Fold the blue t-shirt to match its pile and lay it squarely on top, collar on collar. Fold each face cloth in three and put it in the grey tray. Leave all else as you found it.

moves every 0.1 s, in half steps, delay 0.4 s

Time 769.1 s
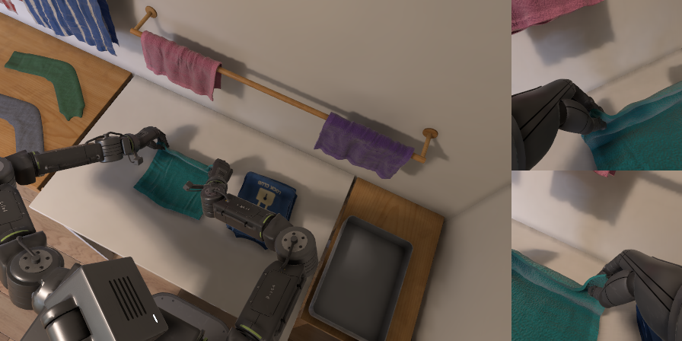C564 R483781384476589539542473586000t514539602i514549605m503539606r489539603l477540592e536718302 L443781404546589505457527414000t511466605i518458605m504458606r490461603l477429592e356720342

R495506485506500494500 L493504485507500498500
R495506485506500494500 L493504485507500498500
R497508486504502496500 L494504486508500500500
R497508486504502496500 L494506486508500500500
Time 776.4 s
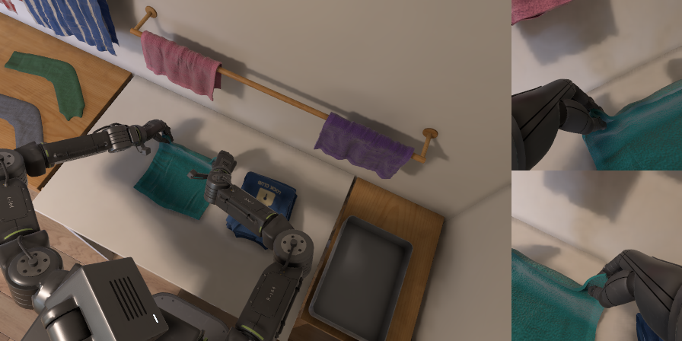C564 R486781390476591534544479587000t514539602i514549605m503539606r489539603l477540592e535722302 L446781410541591502457521412000t511466605i518458605m504458606r490461603l477429592e362718347

R507500510 L506498511494500503500
R510502510497500503500 L506500508494500503500
R509502508497500503500 L504500510
R510502510496500502500 L506502508497500503500
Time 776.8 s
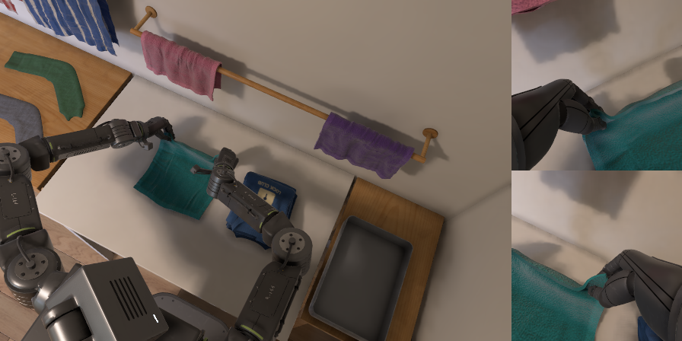C564 R487781393474592530544484588000t514539602i514549605m503539606r489539603l477540592e534721302 L447781413540592497456516411000t511466605i518458605m504458606r490461603l477429592e365716350

R507502510496500502500 L507502510497500503500
R507502510 L504502510e521492512
R507504510497500503500e486496509 L504502510497500503500e523496511
R509506508496500502500 L504504510497500503500e521498509
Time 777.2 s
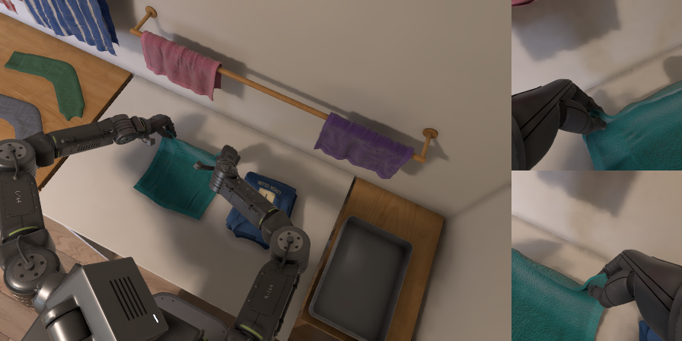C564 R488782395472592527544487589000t514539602i514549605m503539606r489539603l477540592e533721303 L448781415539592494456513411000t511466605i518458605m504458606r490461603l477429592e368715352

R509504508496500502500 L506504508
R507506507 L506504508497500503500
R507504507497500503500 L506504508
R507506507 L504504507496500502500
